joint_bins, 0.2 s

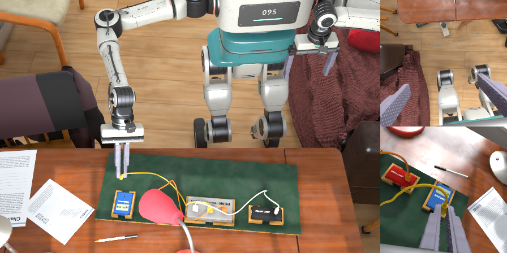R joints 87 78 -91 90 72 -55 9, 571 -530 875, 55 -13 -83, 10 -97 22, 11. L joints 105 38 -78 128 -67 99 -87, 300 120 986, 0 0 -100, 0 -100 0, 128. Torso joints 295. Base. Camera 1251 -366 2113, -56 5 -83, 9 100 0

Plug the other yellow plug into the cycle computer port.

117 132 128 131 114 158 175 0 128 128 128 128 128 128 128 255 128 128 128 128
